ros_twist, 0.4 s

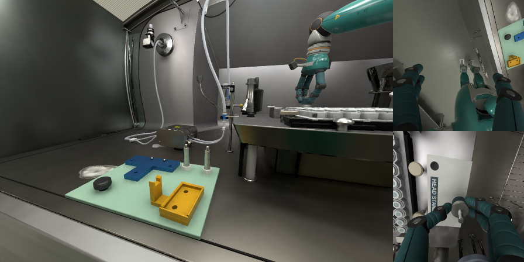R 237 -720 1108, 4 -2 -100, 62 -78 4, 23, tips 0 -20 146, 12 20 147, -12 20 147. L 398 189 1248, 0 0 -100, 0 -100 0, 126, tips 0 75 145, 12 -74 147, -12 -74 147. Base. Head -45 12. Camera 174 -66 1091, 69 -69 -21, -71 -71 0

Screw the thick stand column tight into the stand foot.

right_twist: {linear: {x: 0.003, y: 0.000, z: -0.001}, angular: {x: 0.01, y: 0.00, z: -1.88}}
right_gripper: {position: 0.005}
right_thumb: {thumb_x: 0.000, thumb_y: 0.045, thumb_z: -0.024}
right_index: {index_x: 0.000, index_y: -0.035, index_z: -0.016}
right_middle: {middle_x: 0.000, middle_y: -0.039, middle_z: -0.017}
left_twist: {linear: {x: 0.000, y: 0.000, z: 0.000}, angular: {x: 0.00, y: 0.00, z: 0.00}}
left_gripper: {position: 0.126}
left_thumb: {thumb_x: 0.000, thumb_y: 0.000, thumb_z: 0.000}
left_index: {index_x: 0.000, index_y: 0.000, index_z: 0.000}
left_middle: {middle_x: 0.000, middle_y: 0.000, middle_z: 0.000}
cmd_vel: {linear: {x: 0.000, y: 0.000}, angular: {z: 0.000}}
head: {pan: 0.00, tilt: 0.00}
